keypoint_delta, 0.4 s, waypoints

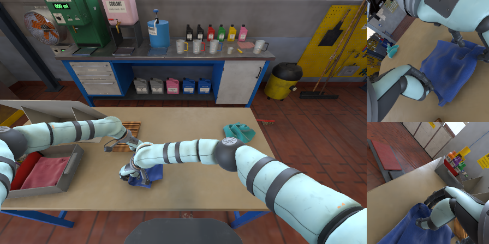R -225 617 244, 0 100 0, -100 0 0, 36, tips 12 15 105, 18 64 106, 3 64 105. L -226 617 370, -15 99 1, -99 -15 -1, 0, tips 11 -46 97, 17 -38 98, 4 -39 95. Base. Head 0 45. Camera 1504, 0 72 69, 100 0 0

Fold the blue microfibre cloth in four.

R512472501509501501492501500t500495500i500504500m500504500 L506471500470498501555505500t500536507i503469508m498472510
